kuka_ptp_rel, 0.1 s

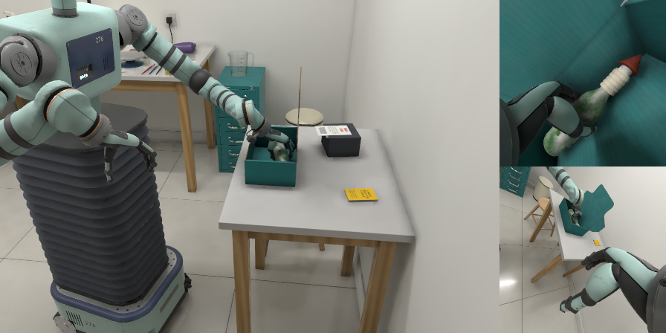R joints 19 64 6 117 118 -99 9, 423 -316 979, 0 0 -100, 59 81 0, 73, tips 13 -3 104, 18 83 105, 4 82 105. L joints 44 28 -40 76 29 -87 97, 609 219 761, 8 7 -99, -89 -45 -11, 36, tips 12 -15 104, 17 -64 106, 3 -64 106. Torso joints 241. Base. Camera 923 -905 1420, -31 80 -51, 94 35 -1

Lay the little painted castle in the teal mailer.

R: GRIP(73.3)
L: GRIP(38.5)
L: SET_thumb({thumb_x 0.4, thumb_y 1.6, thumb_z 0.1})
L: SET_index({index_x 0.1, index_y -2.5, index_z 0.2})
L: SET_middle({middle_x -0.1, middle_y -2.4, middle_z 0.2})
